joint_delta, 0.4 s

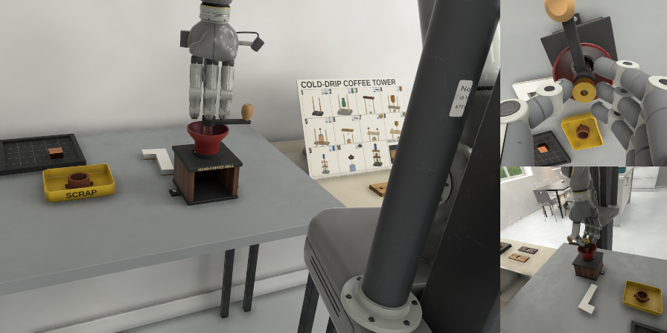R joints -14 18 25 99 -29 76 -154, 484 299 203, 0 1 -100, -100 9 0, 24, tips 0 -24 176, 30 20 178, 0 24 178, -30 21 178. Torso joints 668. Camera -400 409 491, 88 -21 -43, -19 -98 9

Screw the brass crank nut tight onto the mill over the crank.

R450493441501520499911481t500524489i500490496m500486495r500489496
